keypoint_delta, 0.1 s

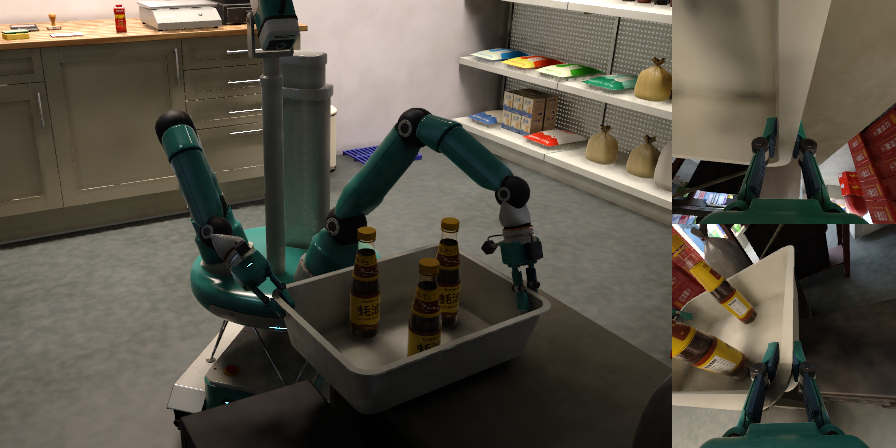R -99 725 1283, 67 44 -59, -74 41 -53, 17. L 412 732 1321, 16 92 -36, 85 6 52, 17. Camera 863, 0 39 92, 100 -1 0

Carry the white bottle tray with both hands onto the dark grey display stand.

R541496518499498503527484518 L534496523500496495529501513
